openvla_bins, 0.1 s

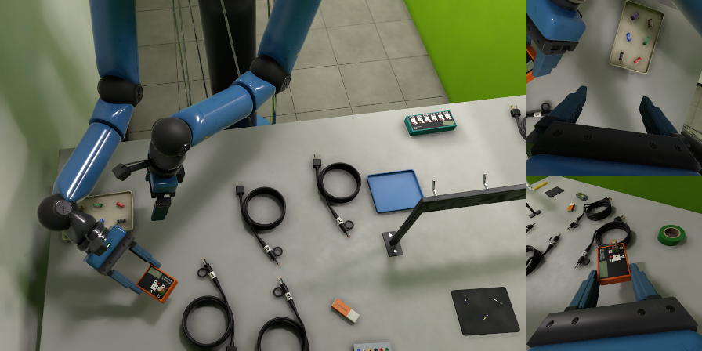R -257 218 930, 69 65 32, -51 75 -42, 54. L -248 47 981, -34 54 77, -26 -84 47, 94. Base. Camera 991, 1 -49 -87

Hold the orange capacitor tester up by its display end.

128 126 124 128 128 128 121 128 128 128 128 128 128 255 128 128 128
